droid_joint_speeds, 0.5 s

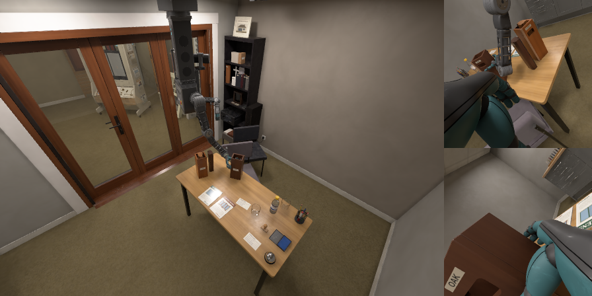R joints 3 10 -5 33 100 87 55, 290 -558 199, 57 -82 3, -82 -57 0, 96, tips 15 -31 112, 21 124 112, 4 124 113, -13 125 109. L joints 18 41 -40 109 78 -80 -70, 367 127 370, 0 -1 -100, 35 94 -1, 78, tips 15 -1 124, 21 -93 125, 4 -93 125, -12 -94 122. Torso joints 754. Base. Camera -398 -1748 1465, 32 72 -62, 91 -41 1

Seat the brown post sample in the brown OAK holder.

[-0.47, -0.05, 0.02, 0.85, -0.02, 0.16, -0.38, 0.00, 0.000, 0.000, 0.000, 0.000, 0.000, 0.000, 0.000, 0.000, 0.000, 0.000, 0.000, 0.000, 0.00, 0.00, 0.00, 0.00, 0.00, 0.00, 0.00, 0.19, 0.000, 0.000, 0.000, 0.000, 0.000, 0.000, 0.000, 0.000, 0.000, 0.000, 0.000, 0.000, 0.000, 0.000, 0.000, 0.000]
